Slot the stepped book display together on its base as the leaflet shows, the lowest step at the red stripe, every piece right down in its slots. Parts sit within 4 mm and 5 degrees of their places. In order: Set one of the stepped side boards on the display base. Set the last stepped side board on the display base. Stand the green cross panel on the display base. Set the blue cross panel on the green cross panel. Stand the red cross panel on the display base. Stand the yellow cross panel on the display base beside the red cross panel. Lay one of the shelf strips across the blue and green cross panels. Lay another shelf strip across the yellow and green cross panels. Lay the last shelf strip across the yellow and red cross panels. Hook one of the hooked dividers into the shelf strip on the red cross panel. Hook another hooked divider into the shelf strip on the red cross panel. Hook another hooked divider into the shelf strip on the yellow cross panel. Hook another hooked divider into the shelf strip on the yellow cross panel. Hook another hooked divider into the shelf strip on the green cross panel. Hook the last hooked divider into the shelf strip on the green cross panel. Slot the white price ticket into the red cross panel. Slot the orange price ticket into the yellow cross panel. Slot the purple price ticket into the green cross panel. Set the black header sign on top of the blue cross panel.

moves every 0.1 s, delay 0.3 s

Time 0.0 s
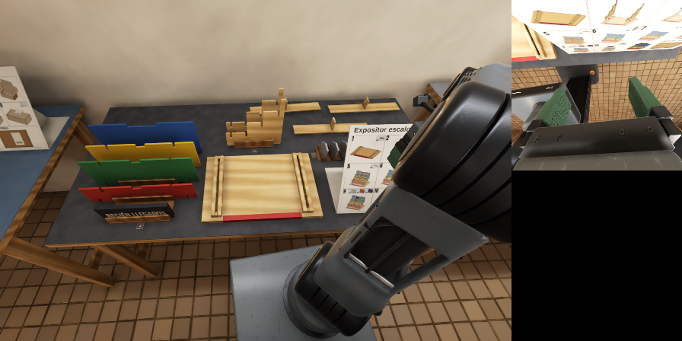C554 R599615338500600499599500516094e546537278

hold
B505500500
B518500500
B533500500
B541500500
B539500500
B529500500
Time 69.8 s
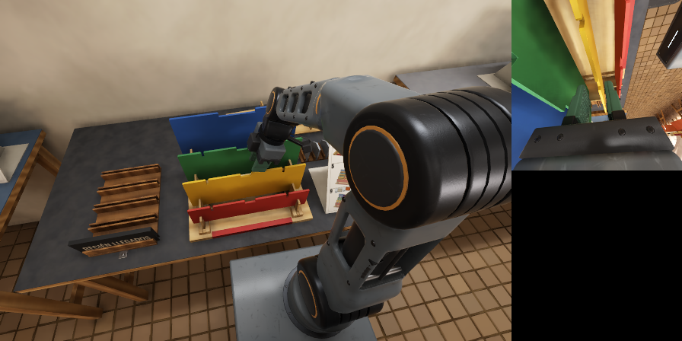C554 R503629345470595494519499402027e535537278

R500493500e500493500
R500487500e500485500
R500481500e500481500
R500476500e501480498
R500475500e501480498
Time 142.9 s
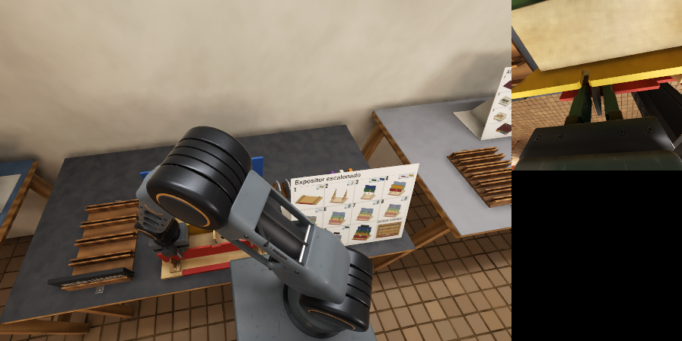C554 R443680305500600500599499516022e486559288

R507464502499500500500
R519465506498500499500
R532470511497500499500
R542476515497500499500
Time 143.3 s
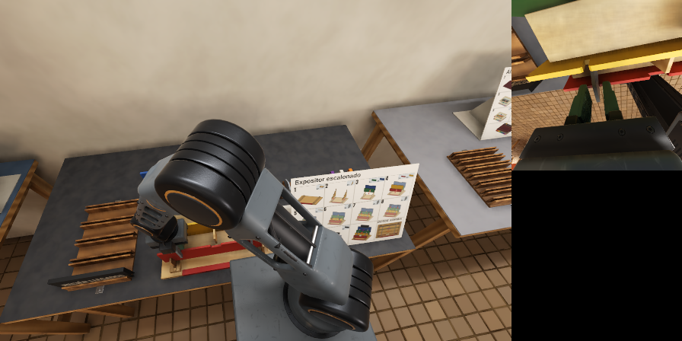C554 R444670306500600500599500516022e494552286

R548480517496500499500
R550484520496500499500
R550488522496500499500
R549490523496500499500
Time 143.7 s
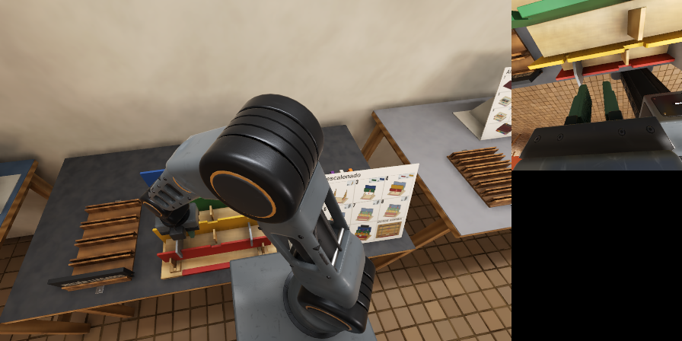C554 R459657311501600496599500516022e510543285

R549491524496500499500
R549491525496500498500
R548492527496500498500
R547492529497500499500
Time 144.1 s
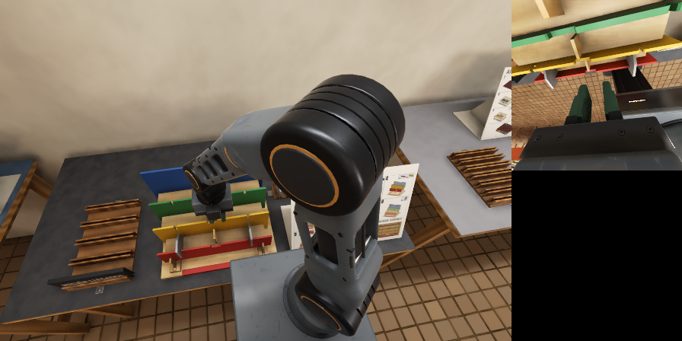C554 R481651320501599489599501516022e522539285

R547492530497500499500
R546492531496500498500
R545492532496500498500
R544492534496500498500
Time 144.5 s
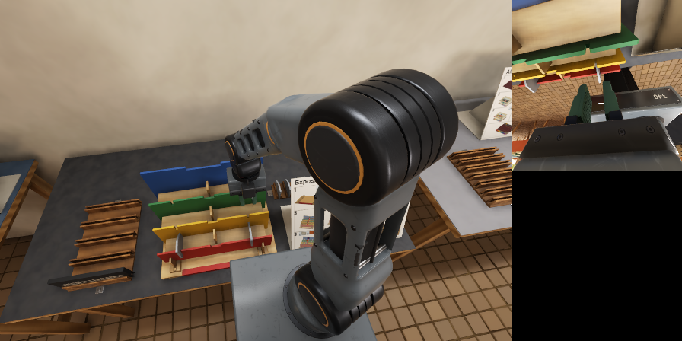C554 R502648332502599483599501516022e529539287

R544492534496500498500
R543494536496500499500
R542498537496500499500
R541504538496500498500
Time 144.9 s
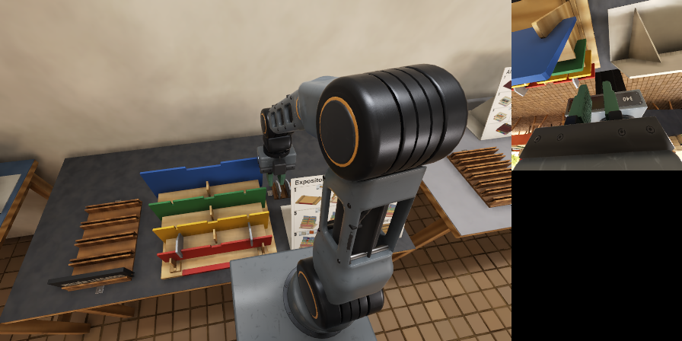C554 R521644346503597477599500516022e533541295

R539511538497500498500
R535521537497500499500
R531531534497499499500
R525541528498500499500
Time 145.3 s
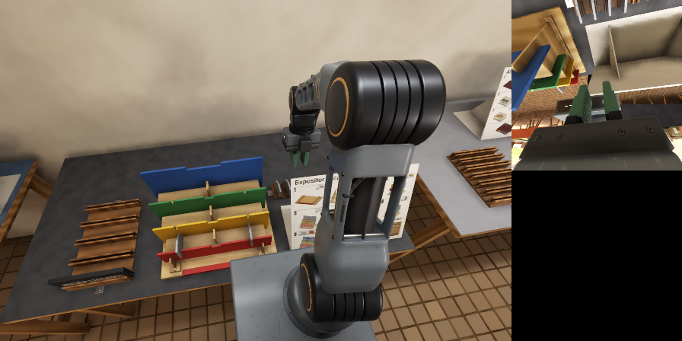C554 R539644362504595471599500516022e538548309

R518548521499500499500
R512553514499500499500
R508555509
R505553503
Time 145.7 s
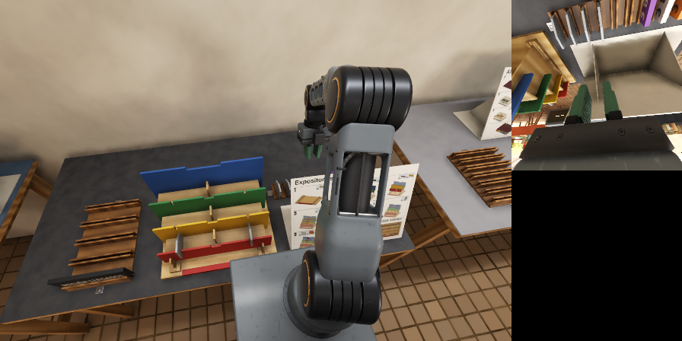C555 R552658375505594466599501515022e543561326

R502548497
R501538494
R501527494
R501515496
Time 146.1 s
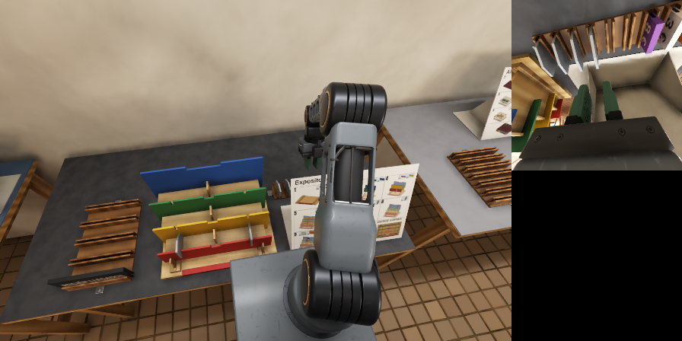C555 R555681377505594465599500516022e545575336

R500506499
hold
hold
hold
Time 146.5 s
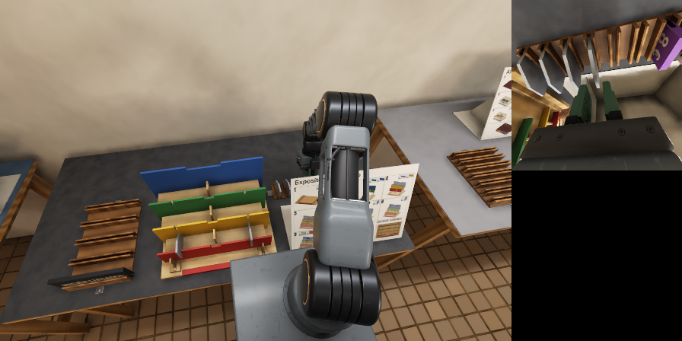C555 R555691375505594466599500516022e546579338

R500508500
R500517500
R500520500
R500518500
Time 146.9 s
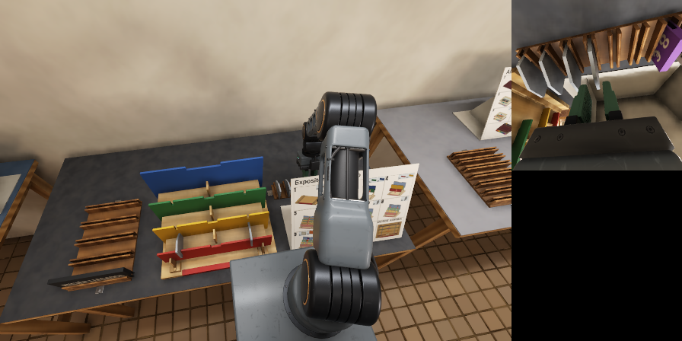C554 R555692375505594466599500516022e546580338

R500514500
R500510500
R500505500
R500502500
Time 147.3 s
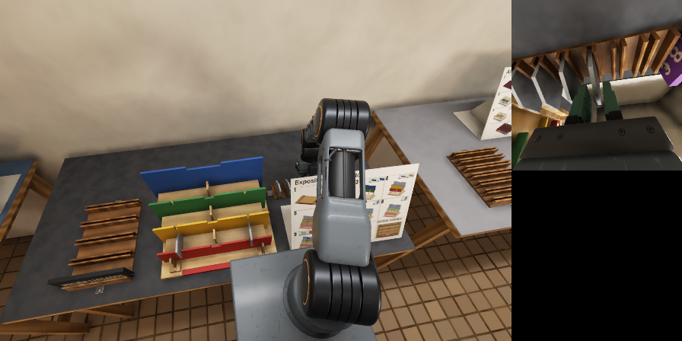C555 R555700375505594466599500516022e546586341

hold
R500500500500500500478
hold
hold
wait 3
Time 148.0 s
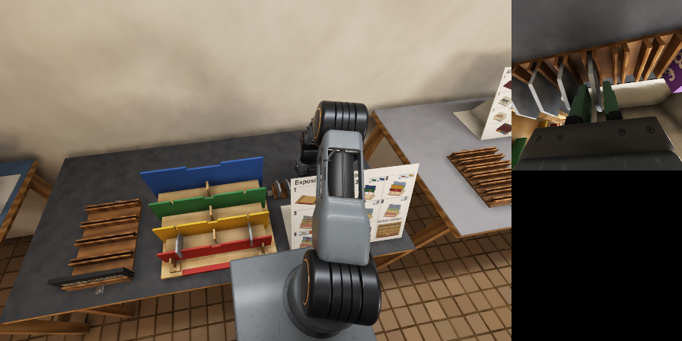C555 R555702375505594466599500516022e546587341

hold
hold
R500494500
R500485500
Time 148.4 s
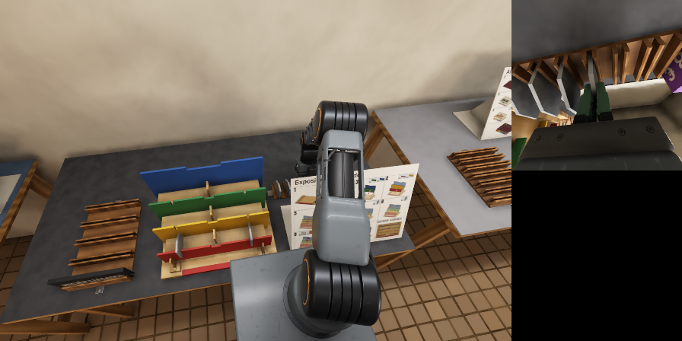C555 R555702375505594466599500516006e546587341

R499473502
R499462506
R499455508
R498452505
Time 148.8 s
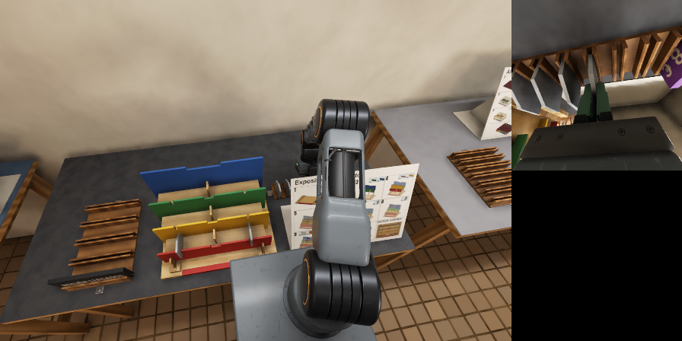C555 R555697375505594466599500516005e546582339

R497449500
R495447497
R493447494
R489448491
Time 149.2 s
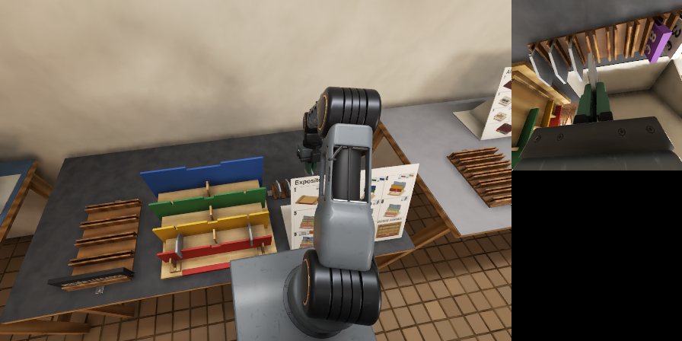C555 R554677378505594466599500516005e544569332

R484451487
R479454482
R474460478
R468467473
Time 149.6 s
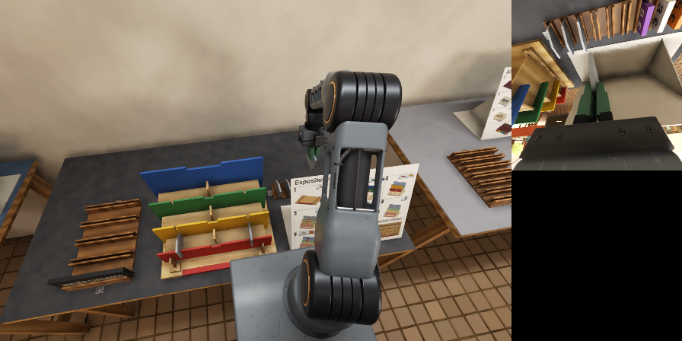C555 R550653375505594466599500516005e541556321

R463475470
R461484467
R459492466
R458497465
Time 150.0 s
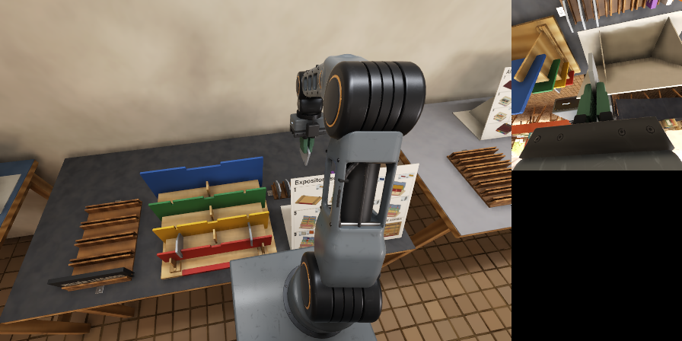C555 R538637364506594466599500516005e536546306

R457501465499499500500
R457503465
R458506466
R459510466
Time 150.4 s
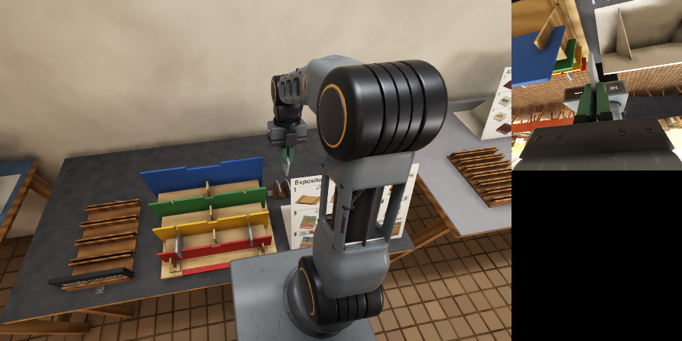C554 R520633349506594466599499516005e531541295

R464514471
R473519478
R484527487
R493536495
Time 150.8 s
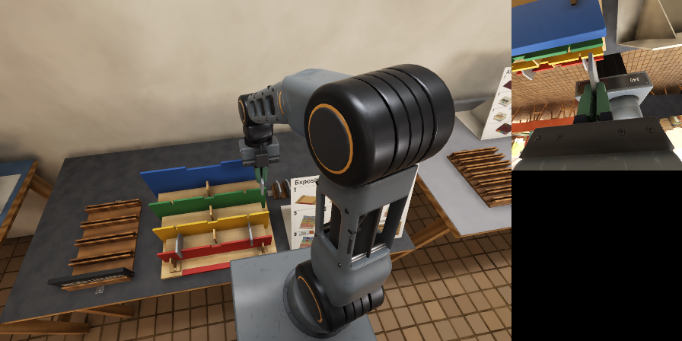C554 R504636336507594466599499517005e528540290

R498538499
R500531500
R500520500
R500509500
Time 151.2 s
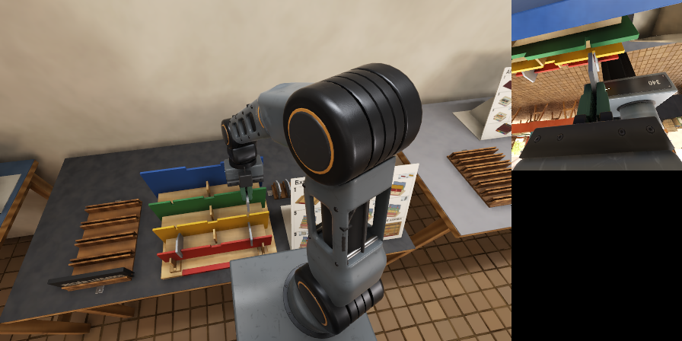C554 R496647330507594465599499517005e523542294

hold
R500500500
hold
hold
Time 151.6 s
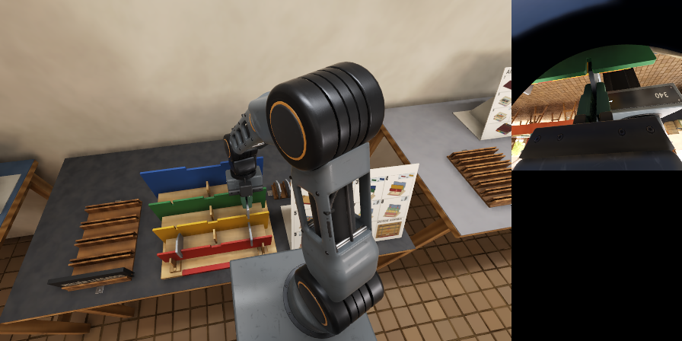C555 R496657329506594466599500517005e520545299

R500502501
R500504502
R500506502
R500508501501500500500
R500510500
R500511500
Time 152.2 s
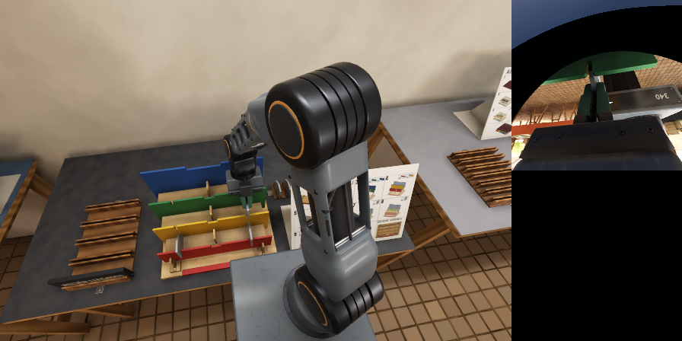C555 R496658330506594465599499517005e519546301

R500512500
R500512500
R500511500
R500509500
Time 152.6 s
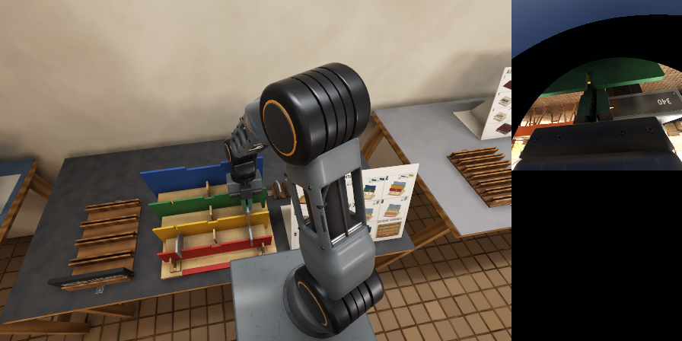C555 R495663330506594466599499517005e517547304

R500505500
hold
hold
R500505500499500500517
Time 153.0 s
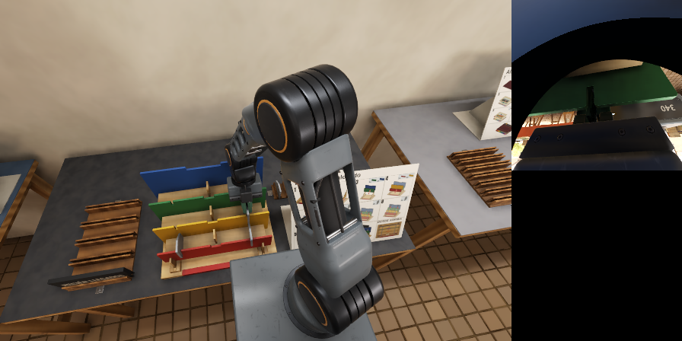C554 R495666330506594467599499517005e516549306

hold
hold
hold
hold
hold
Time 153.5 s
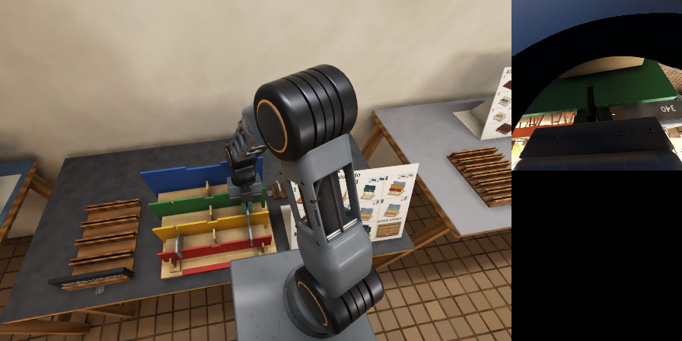C554 R495666330506594467599500517005e516549306

hold
hold
R500494501
R501484500
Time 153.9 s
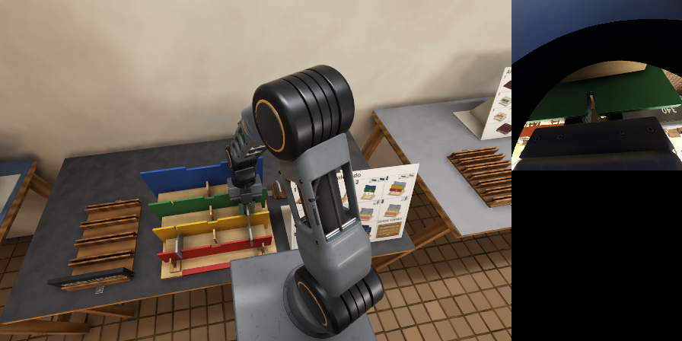C554 R495667330506594466599499517022e516549306

R501472500
R502460501
R506454505
R513456512
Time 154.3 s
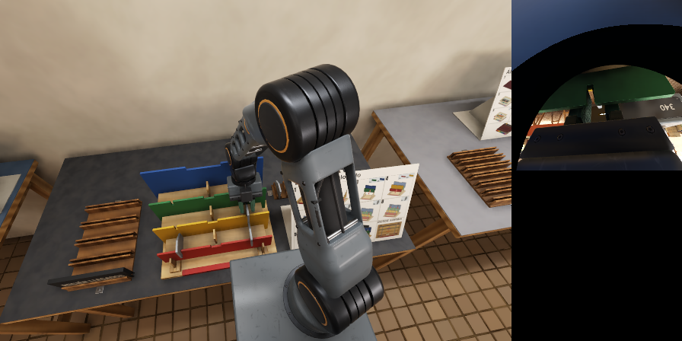C555 R496664330506594466599500517022e517548304

R522464521
R530473529
R536483534
R539491537
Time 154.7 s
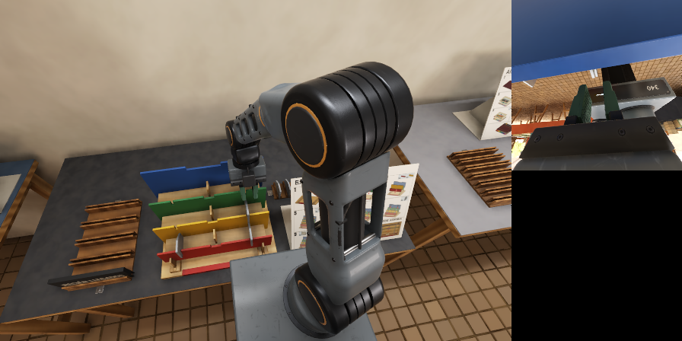C554 R498645333506594466599500517022e524541294

R540498539
R540504539
R540510538
R539517536
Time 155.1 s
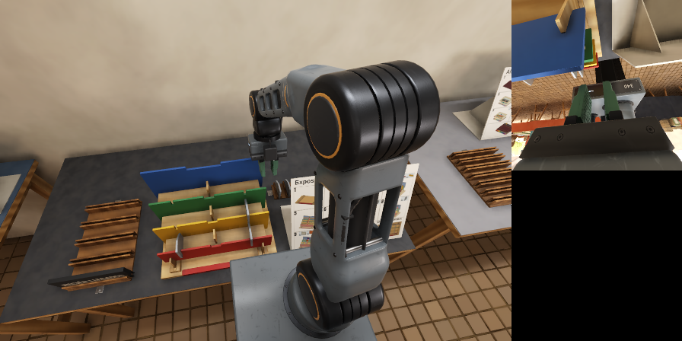C554 R515637349506594466599500516022e531543299

R535526534
R531534530501500499500
R526542525
R520548519
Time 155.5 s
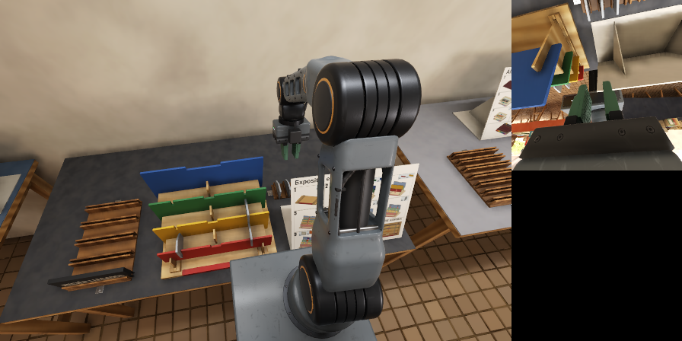C554 R532642365506594465599500516022e535550313

R514553514
R509555510
R506554504
R504551498
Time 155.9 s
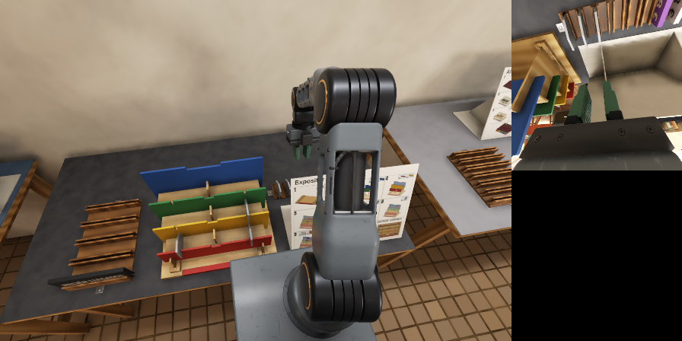C555 R543661375506594466599500516022e539563327

R502543495
R501532494
R500520495
R500509497
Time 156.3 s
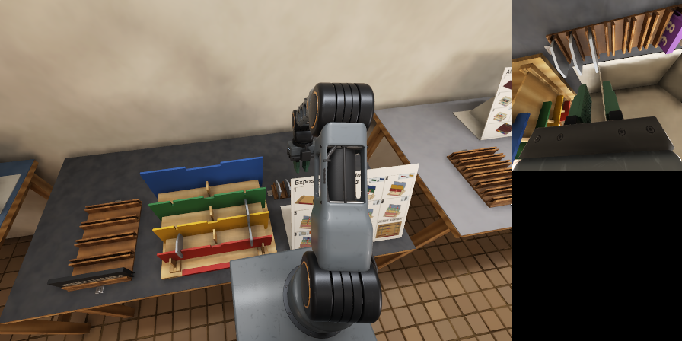C555 R545681376506594466599500516022e540572334

R500503499
hold
hold
hold
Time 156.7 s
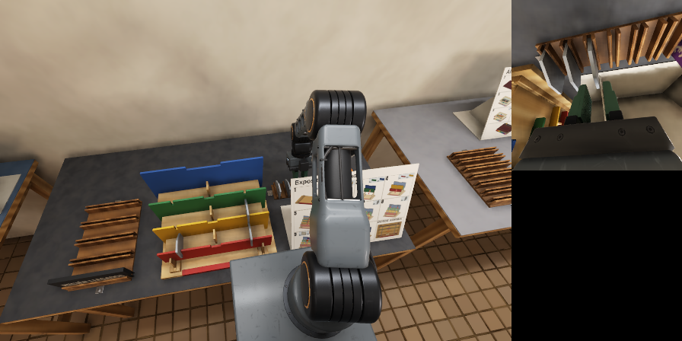C555 R545690374506594466599499516022e540577337

R500508500
R500516500
R500519501
R500518500
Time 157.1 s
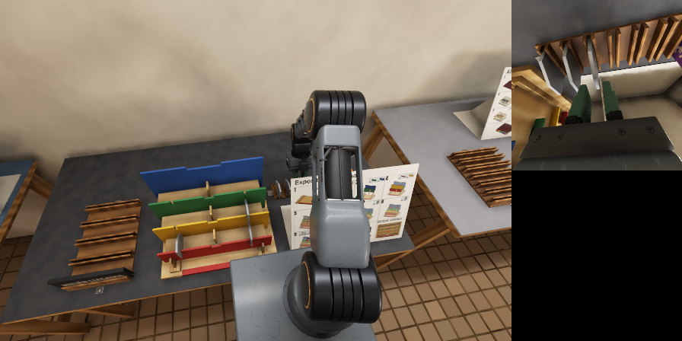C554 R545692374506594466599499516022e540578338

R500515500
R500511500500500500500
R500506499
hold
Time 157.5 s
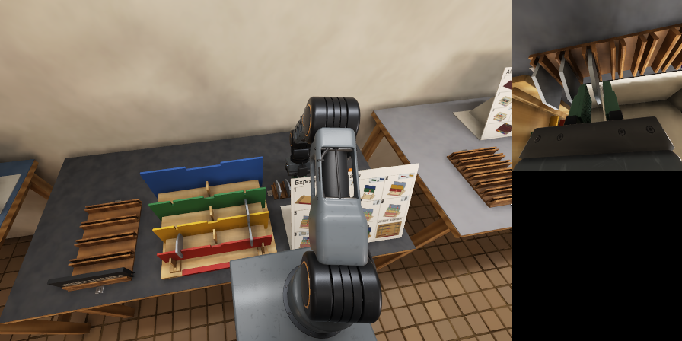C555 R545700374506594466599499516022e540584341

hold
R500500500500500500478
hold
hold
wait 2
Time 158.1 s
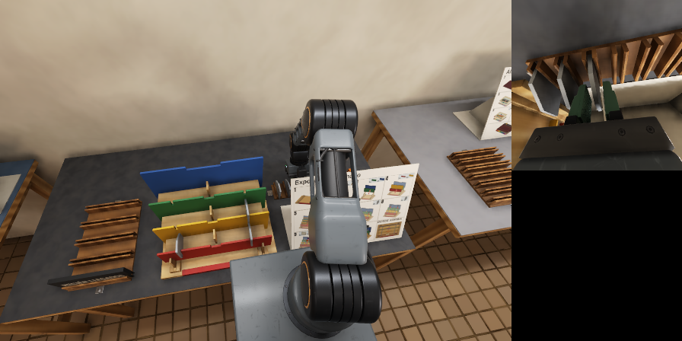C555 R545701374506594466599499516022e540585341

hold
hold
hold
R500495500
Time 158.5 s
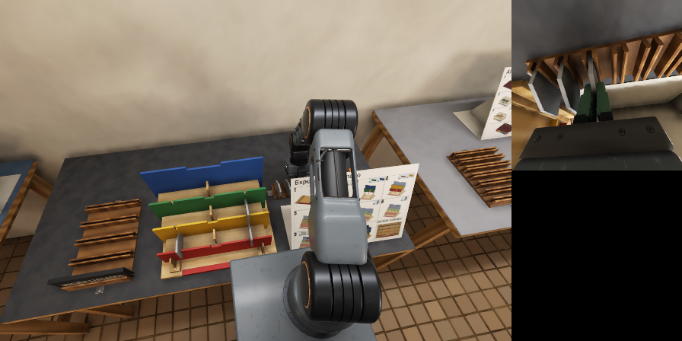C555 R545701374506594466599499516006e540585341

R500486500
R500474502
R499463506
R498456507
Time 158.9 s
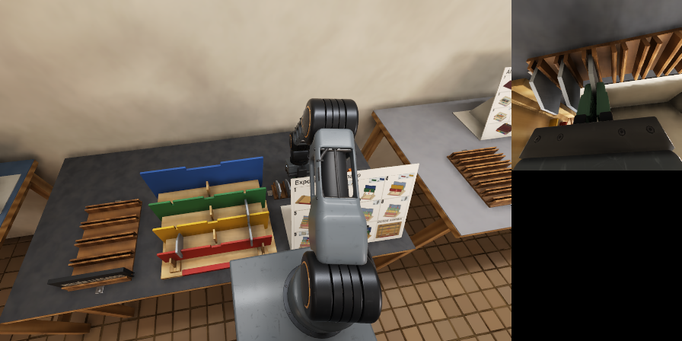C555 R545700374506594466599499516005e540585341

R498453505
R498451502
R497449500
R494449497
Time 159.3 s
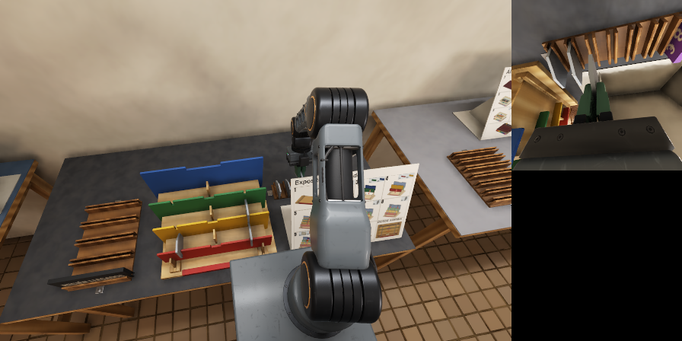C555 R545680376506594466599499516005e540572334

R492449495
R489450493
R485451492
R480453489
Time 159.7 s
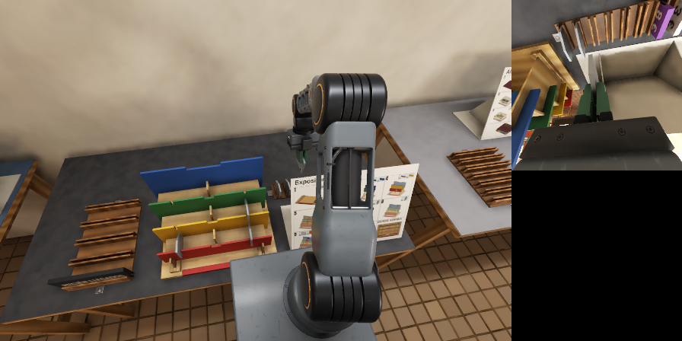C554 R542657376506594467599499516005e538559324

R475456486
R470461484
R465467481
R461474479
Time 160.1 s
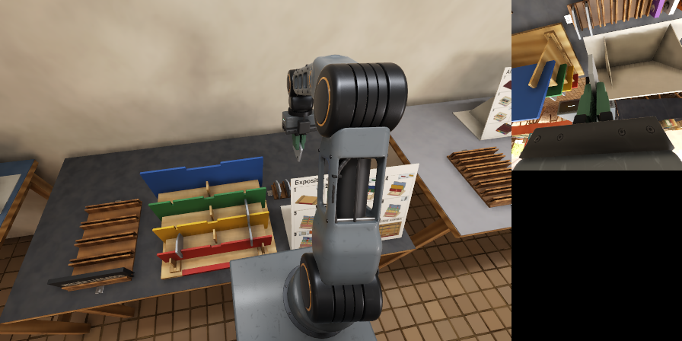C554 R534636371507594466599499516005e535550312

R458480477
R455487476
R454492476
R454496476
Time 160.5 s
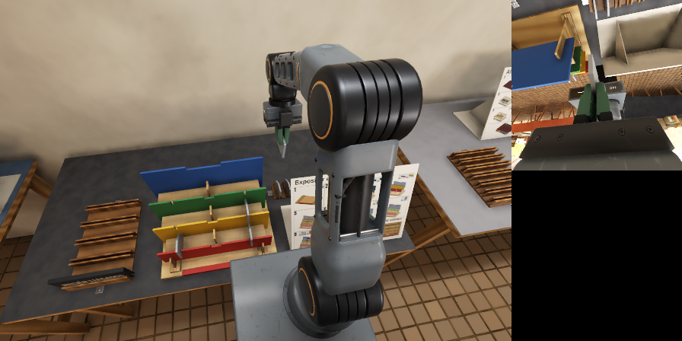C554 R517624362507594466599499516005e530544302

R453497475
R453497475
R453497475
R453498475
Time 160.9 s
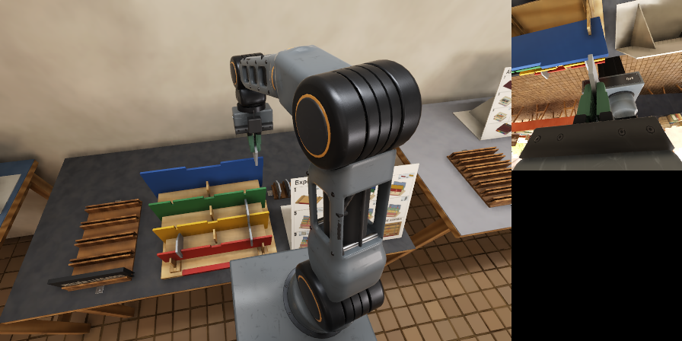C555 R496621351507594466599498516005e525542296

R453498476
R453500476
R453502475
R453506475
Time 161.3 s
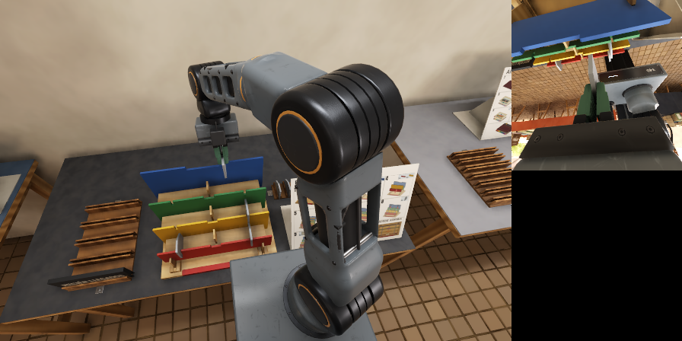C554 R476620340507594466599498516005e519542293

R453510476
R456518478
R460526480
R468535484
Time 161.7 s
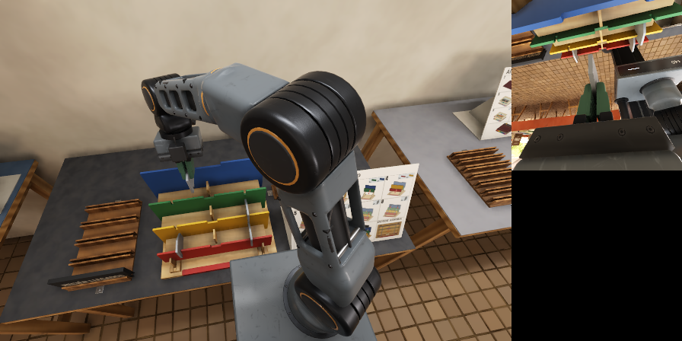C554 R455622329507594466599498516005e511545292

R478544489
R488548495
R495549498
R499543500
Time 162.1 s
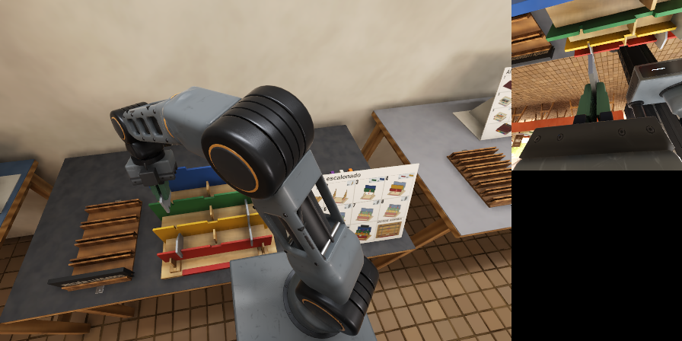C554 R442636322507594466599498516005e500551295

R500532501
R500520501
R500509500
R500503500
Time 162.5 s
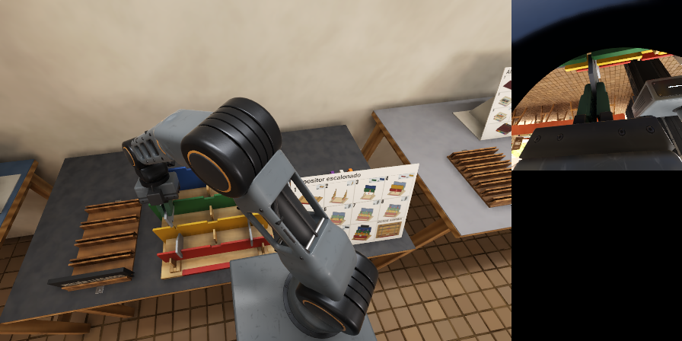C555 R440654321507594466599499516005e494557299

hold
hold
hold
R500502501
